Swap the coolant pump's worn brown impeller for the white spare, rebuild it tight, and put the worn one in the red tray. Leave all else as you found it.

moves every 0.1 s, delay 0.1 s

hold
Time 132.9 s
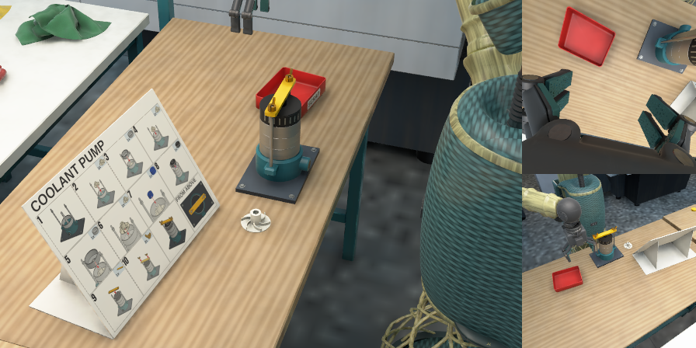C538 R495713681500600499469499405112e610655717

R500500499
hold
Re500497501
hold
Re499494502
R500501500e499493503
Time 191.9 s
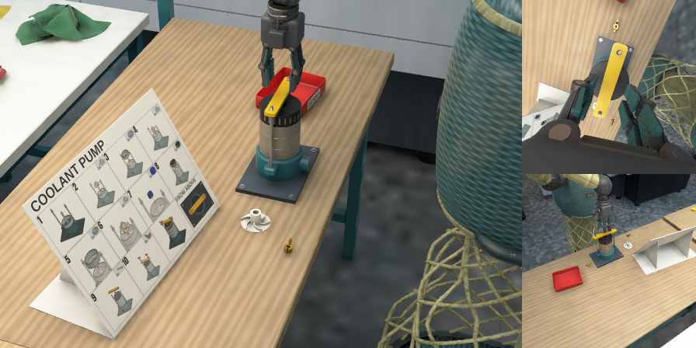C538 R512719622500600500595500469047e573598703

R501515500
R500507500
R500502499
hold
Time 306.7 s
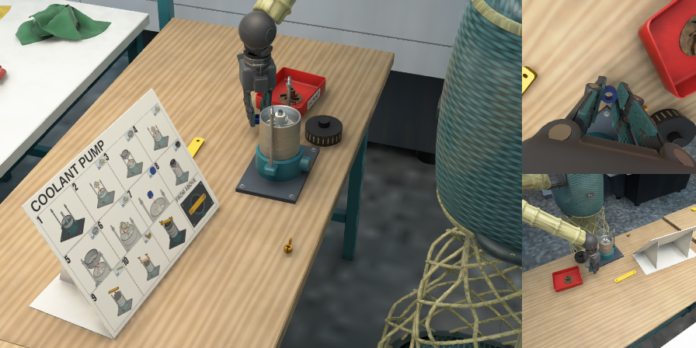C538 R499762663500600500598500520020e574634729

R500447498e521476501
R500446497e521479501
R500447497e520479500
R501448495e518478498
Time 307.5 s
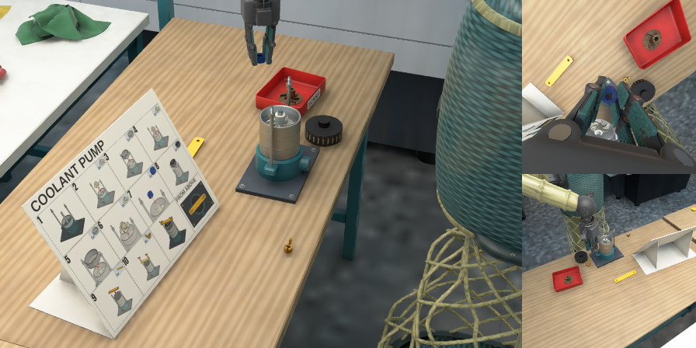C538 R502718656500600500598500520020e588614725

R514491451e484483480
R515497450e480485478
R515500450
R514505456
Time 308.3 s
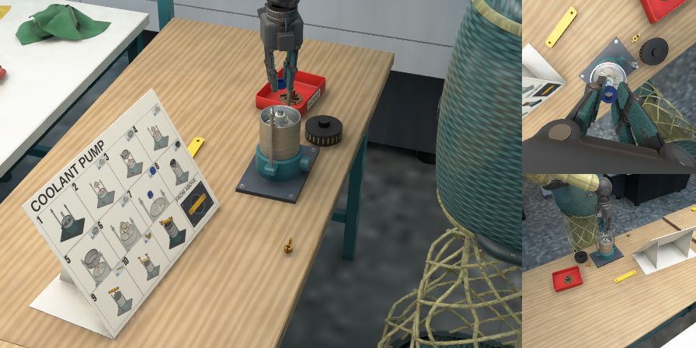C538 R512722622501600501598499520020e570607709

R500524499
R501512499
hold
hold
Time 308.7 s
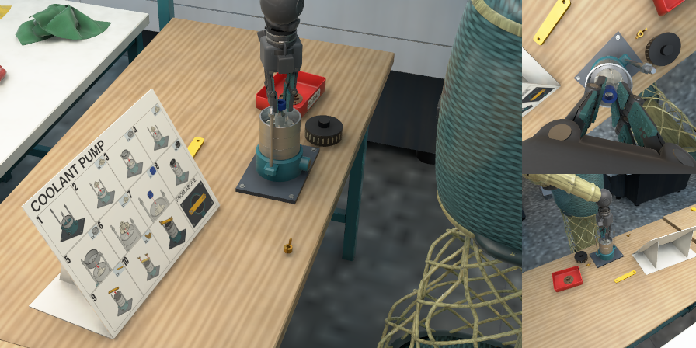C538 R512731622500600500598500520020e567610709

hold
R499504500
R499509500
R499512500
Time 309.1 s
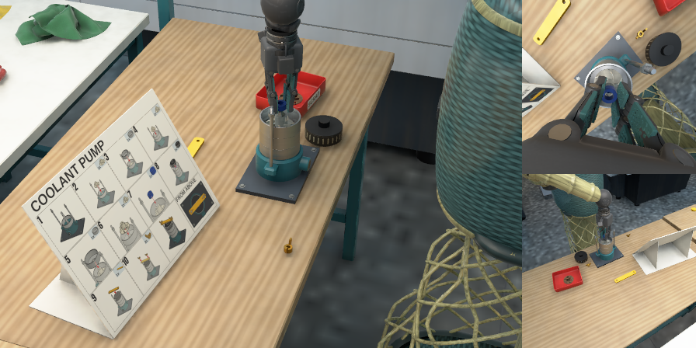C538 R512732622500600500598500520020e566610708

R500512500
R500513500
R500513500500500501500e494508501
R499513500e494509502
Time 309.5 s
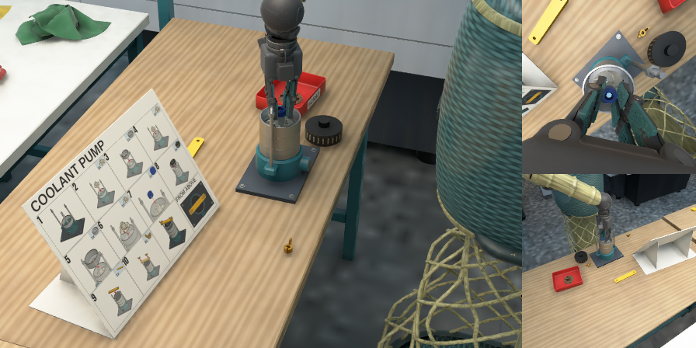C538 R512735622500600500598500520020e564611708

Re495506500
R499509500
R499504500
R499500500
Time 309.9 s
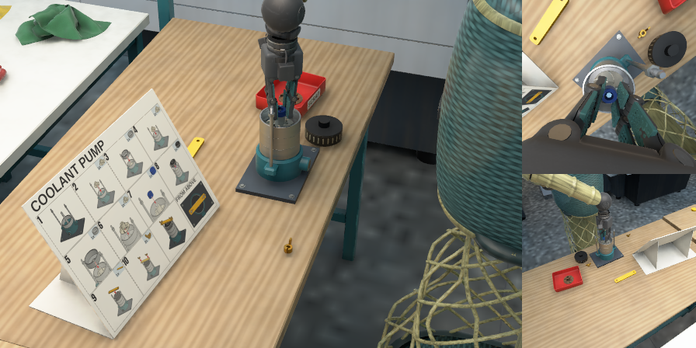C538 R512735622500600500598500520020e565612708

R499497500
R499496500
hold
hold
R499496500500500500519
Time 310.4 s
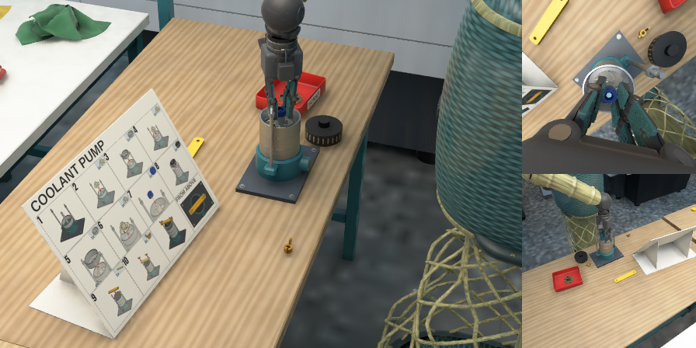C538 R512735623500600500598500520020e565611708

hold
hold
hold
R500495500
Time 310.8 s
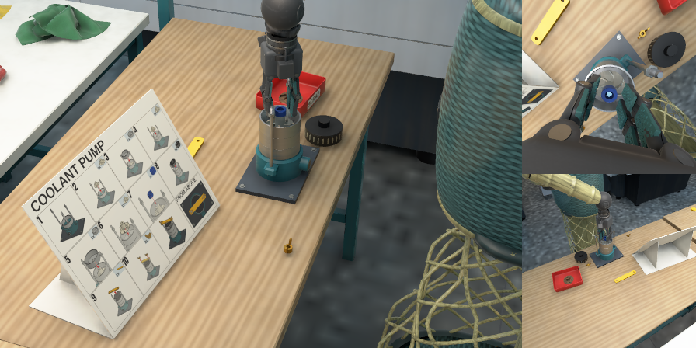C538 R512734623500600500598500520040e565611709

R500484500
R500471500e515491505
R501461500e520488506
R505463505e524488509
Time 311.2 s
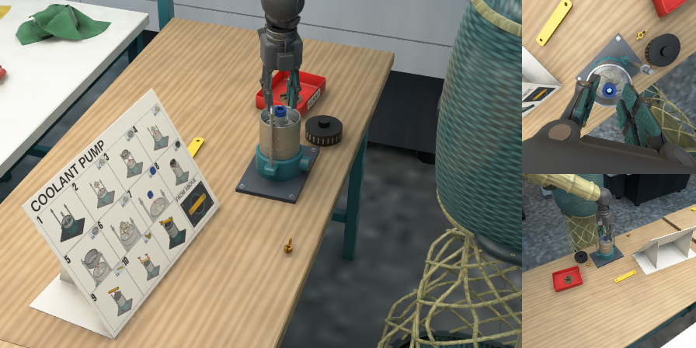C538 R512725623500600500598500520040e572607710

R513474514e529494515
R521487525500500499507e535501523
R527496534e541507529
R531499539e546511533
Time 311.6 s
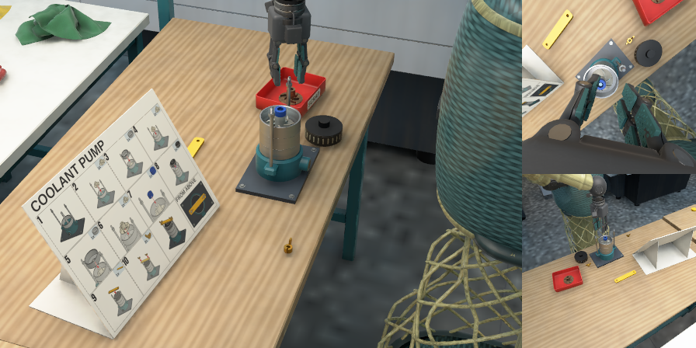C538 R518715631500600500598500520047e587607720

R532500539e549515533
R531504538e549519531
R530511537e546522528
R526522533e536525524
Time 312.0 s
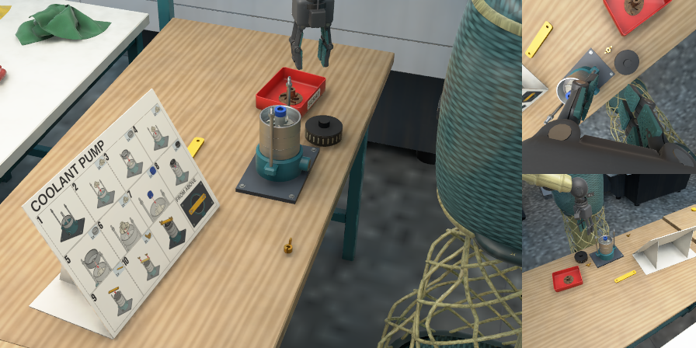C538 R532717648500600499598501520047e609615733

R520534524e519525518
R512545514e499522511
R505549506e484518506
R501550501e476515503
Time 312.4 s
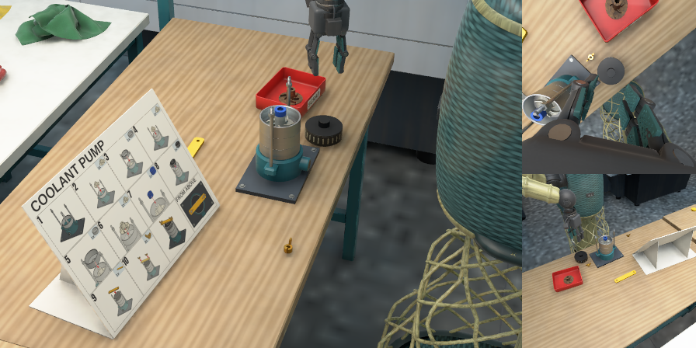C538 R539732657500600499598500520047e611625739

R501548500e474516501
R501541500e478515501
R500529500e484512501
R500517499
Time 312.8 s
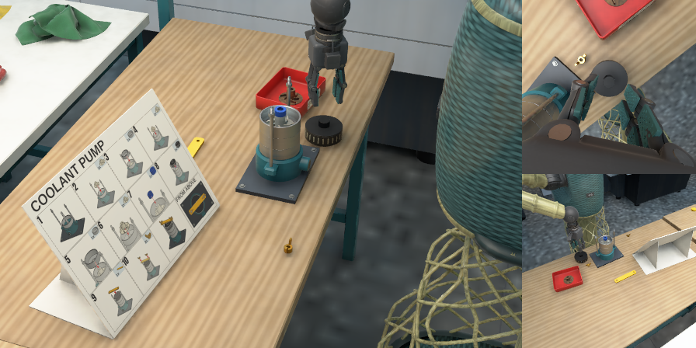C538 R539752658501600500598500520047e601632739

hold
hold
hold
R500500500
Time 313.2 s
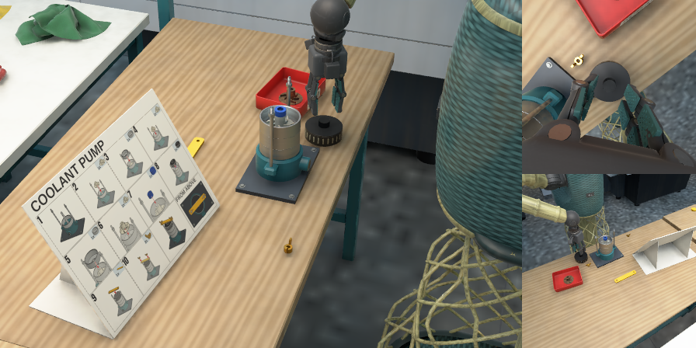C538 R540754657500600500598500520047e600632739

R500506500
R501515499
R501521499
R500523500
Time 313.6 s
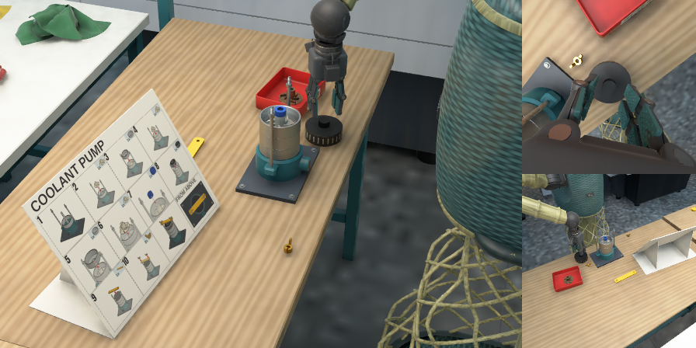C538 R540759657500600500598500520047e596634739

R500519500e491511501
R500510499
R500504499
R500501500
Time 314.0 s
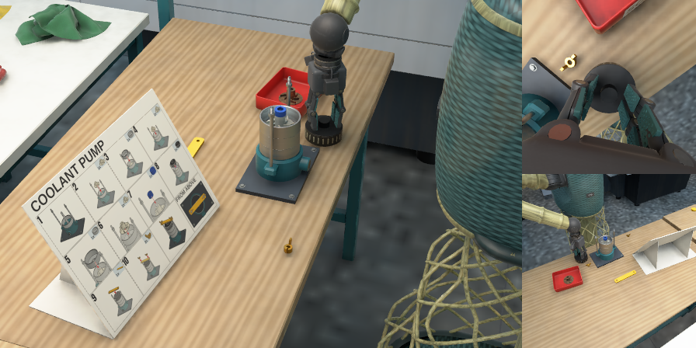C538 R540765657500600500598500520047e593638739

hold
hold
R500500499500500500460
R500500499500500500460
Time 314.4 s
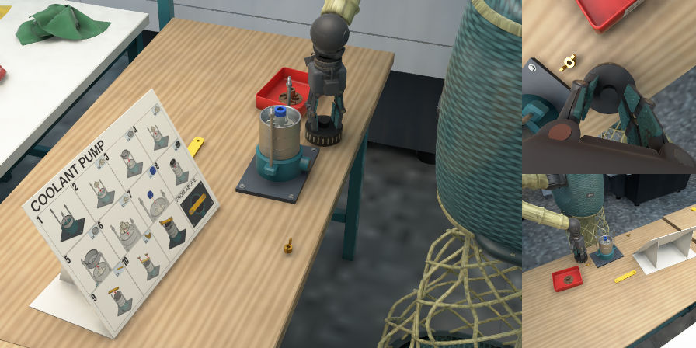C538 R540766657500600500598500520046e593638739

R500499500500500500460
R500500500
hold
hold
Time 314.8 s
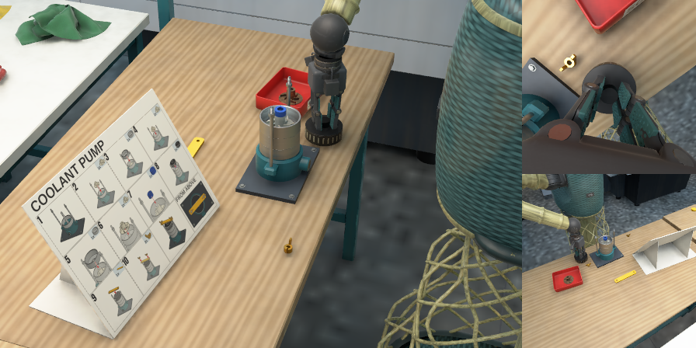C538 R540766657500600500598500520025e593638739

hold
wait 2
R500488499
R500475499
R500462499e522483502
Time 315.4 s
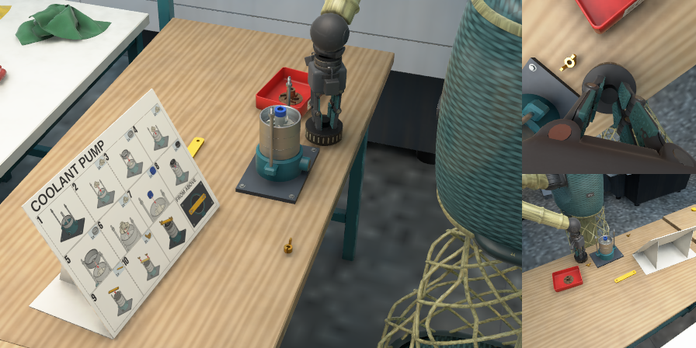C538 R540762657500600500598500520025e596635739

R500454499e527482502
R500450499e528480500
R499449499e526480498
R499449499e526481498
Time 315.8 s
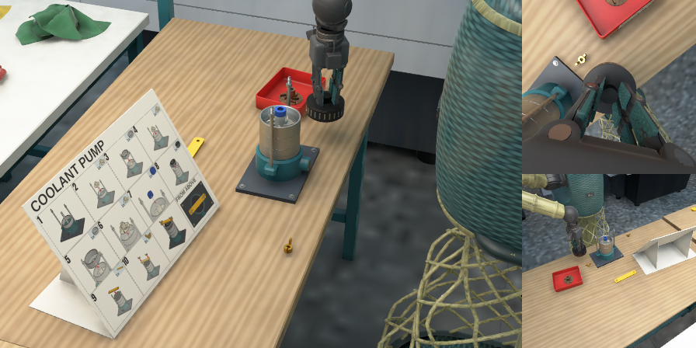C538 R540743657500600500598501520025e608627739

R499449499e524482497
R498450498e521483496
R495450494e514481493
R488455486e499477488
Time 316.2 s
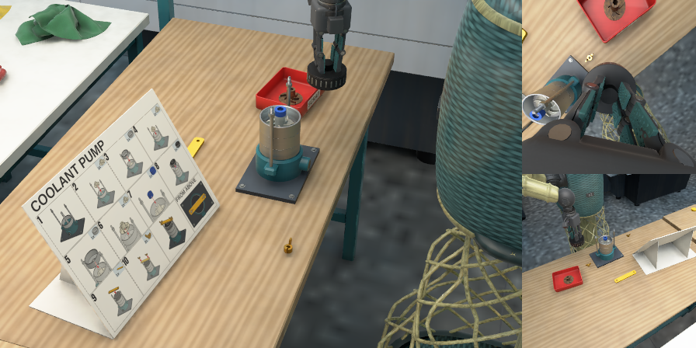C538 R539721657500600500598500520025e618619738

R481461477
R474475468
R470487462
R468495460e451480470
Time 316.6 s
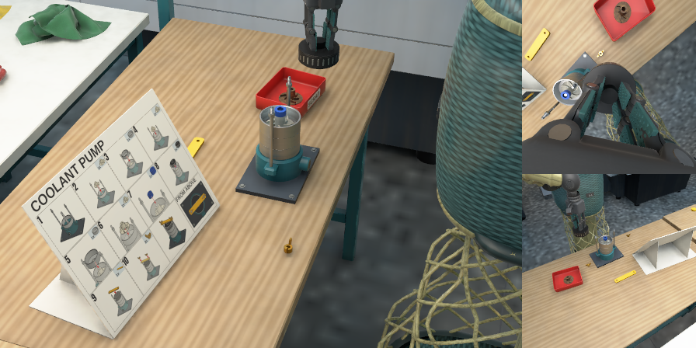C538 R531706646500600500598499521025e605606727

R468498460e451485470
R469501461499500501500e454488470
R471503463e459491471
R478510472e466498477
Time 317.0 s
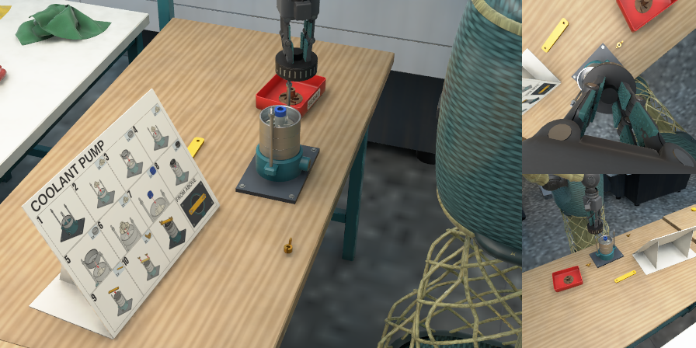C538 R517706629501600500598499521025e584600713

R486521483e472504485
R494533493e476510492
R498541498e478513496
R500536500e483513498
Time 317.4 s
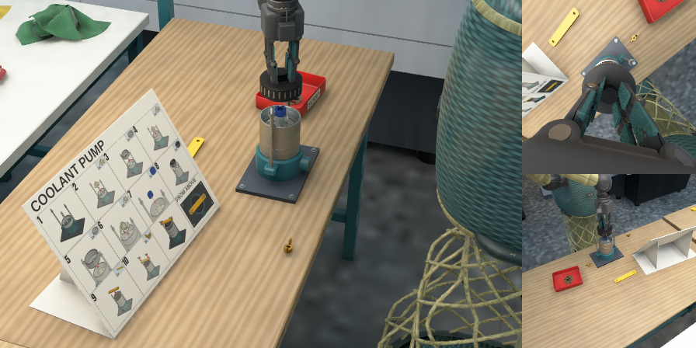C538 R512717622500600500598500521025e573603708

R500524500e489509498
R501512500e494504499
Re498501500
hold
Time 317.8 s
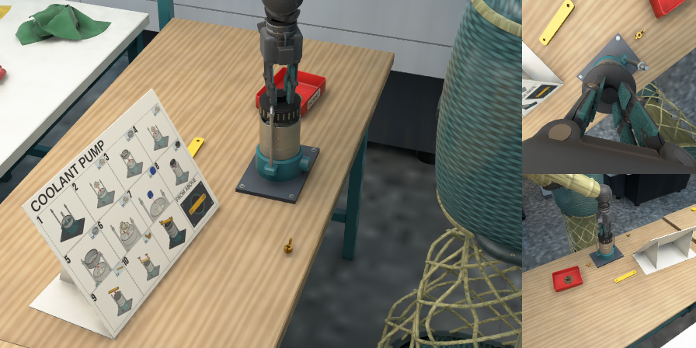C538 R512726622500600500598500520025e570606708

hold
R500503500
R501507500
R501508499
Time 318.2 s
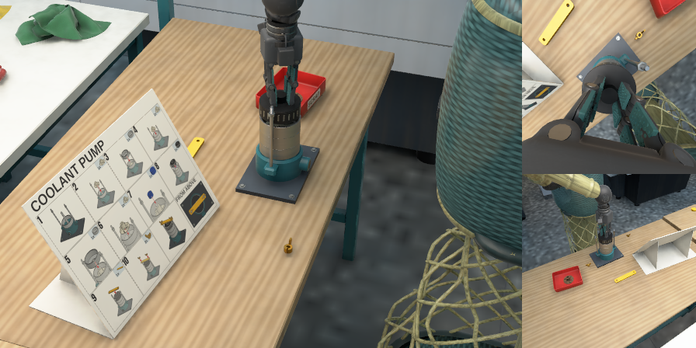C538 R512727622500600499598500520025e569606708

R500507499
R500505500
R500503500
hold
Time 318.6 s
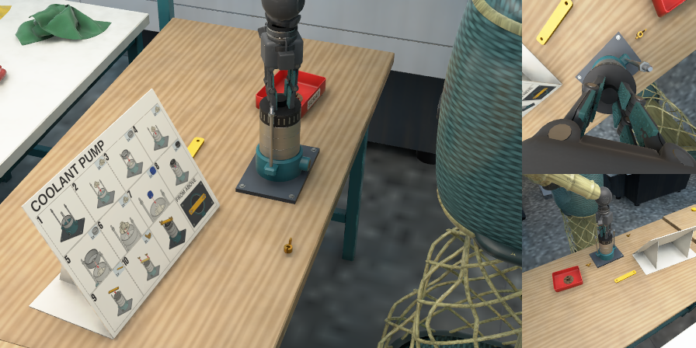C538 R512728622500600500598500521025e568606707

hold
R500503500500500500522
hold
hold
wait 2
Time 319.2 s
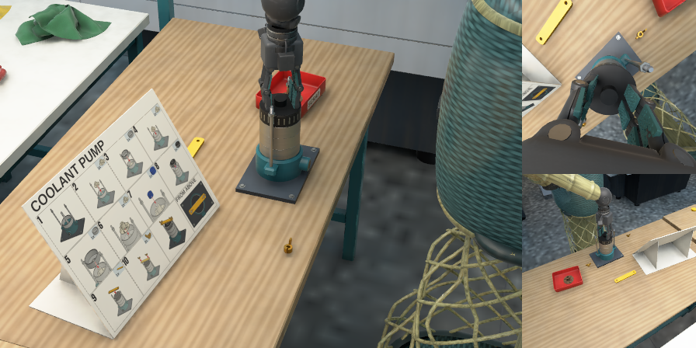C538 R512729622500600500598500521047e568607707

hold
R500494500
R500483500e509495502
R497473500e513492503
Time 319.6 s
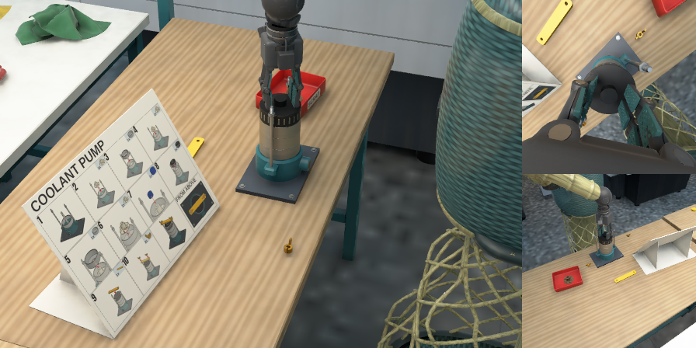C538 R512726622500600500598500521047e570606708

R492468501500502500500e513491502
R480474503500504500500e505494499
R465487507501506500500e492501495
R454496510501508500500e483506492
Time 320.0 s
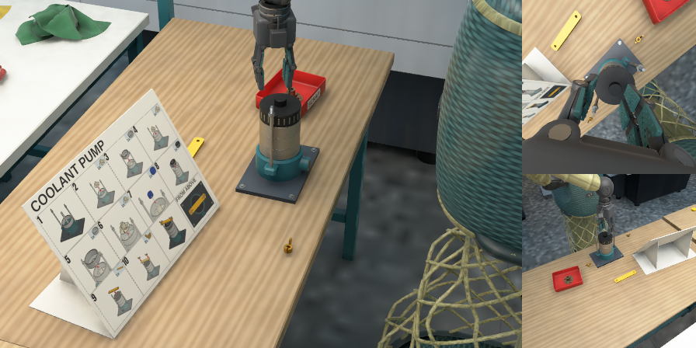C538 R503715624500600500599500515047e572604707

R450500511500509500500
R449504511500510500500
R450510511500510500500e474512487
R453519510500511501500e473517489
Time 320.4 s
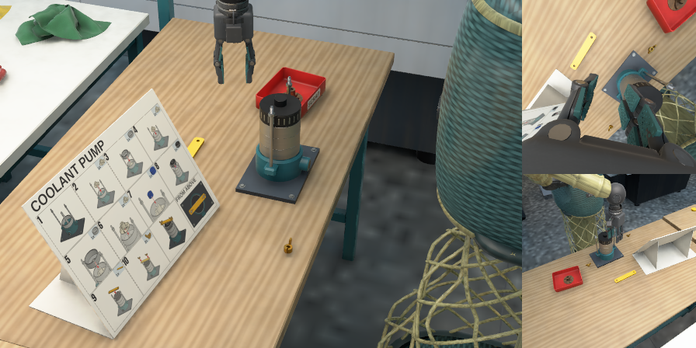C538 R482717629501600499600499501047e561608702

R459531510501511501500e472520489
R467540508501511501500e472521488
R475545505500510501500e474522490
R480549504500510501500e476523491
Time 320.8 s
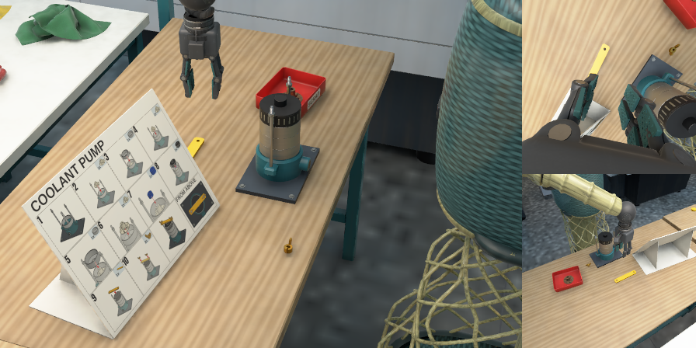C538 R467733632501600500599499485047e549617698

R483550504501509502500e476526491
R484550504501508501500
R485549503500508501500
R489543502500506501500
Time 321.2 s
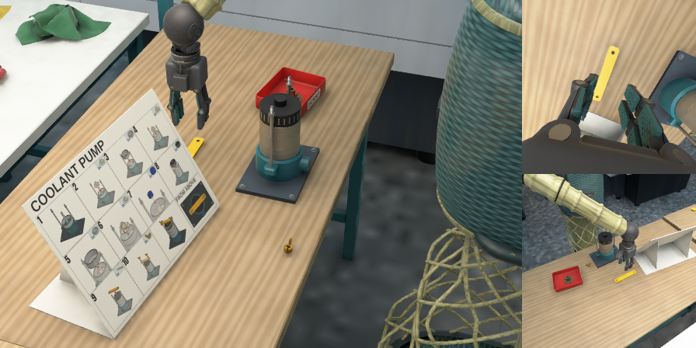C538 R459754634501600500596499472047e539629693

R496532501500503501500
R499519500e494511499
R501508500e498506501
Re500501501
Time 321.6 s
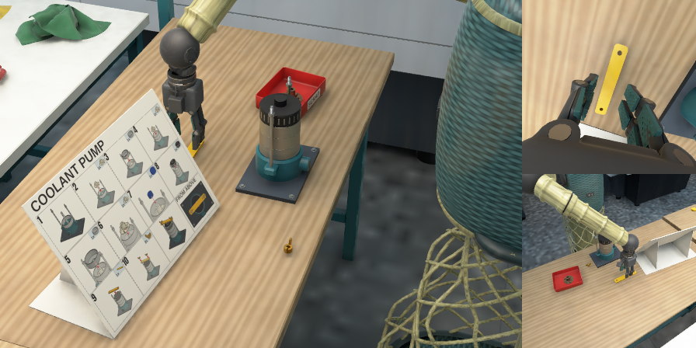C538 R458764634500600500595500469047e535634692

hold
hold
hold
R500510500
R501520500
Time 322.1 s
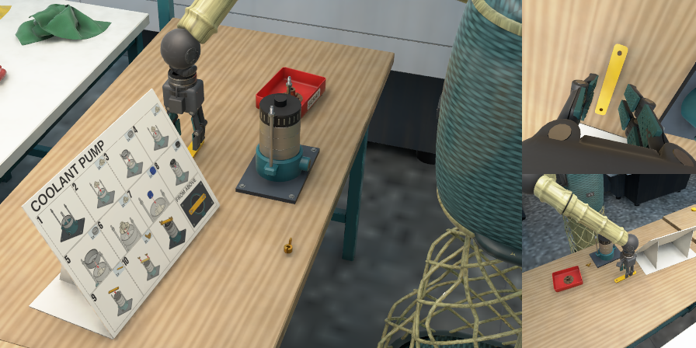C538 R458764634500600500595500469047e535635692

R501524499
R499521499e494513498
R500514500e496510499
R501508500e498504499
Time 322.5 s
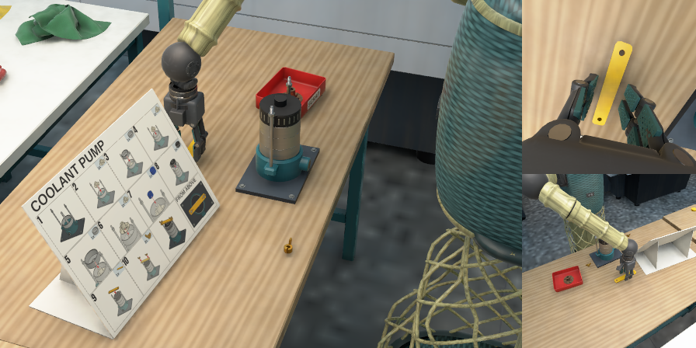C538 R458774634500600500595499469047e532640691

Re499501499
hold
R499500500500500500460
R499500500500500500460
